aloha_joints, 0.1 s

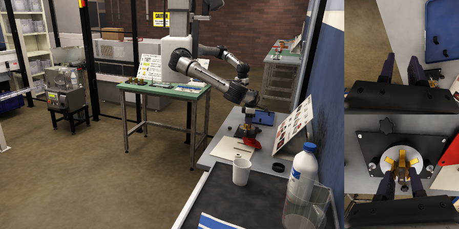R joints 71 29 -100 98 70 -74 74, 480 -101 85, 0 0 -100, -1 -100 0, 32. L joints 78 56 -96 117 76 -78 -63, 441 259 178, 0 -1 -100, 82 -58 1, 30. Torso joints 469. Camera 276 -1651 746, -17 91 -39, 98 19 1
[1.354, 0.981, -1.678, 2.044, 1.328, -1.366, -1.091, 0.32, 1.238, 0.505, -1.748, 1.704, 1.226, -1.285, 1.283, 0.34, 0.469]

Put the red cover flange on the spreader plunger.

[1.354, 0.980, -1.678, 2.043, 1.328, -1.365, -1.091, 0.32, 1.256, 0.515, -1.740, 1.725, 1.241, -1.302, 1.269, 0.77, 0.469]
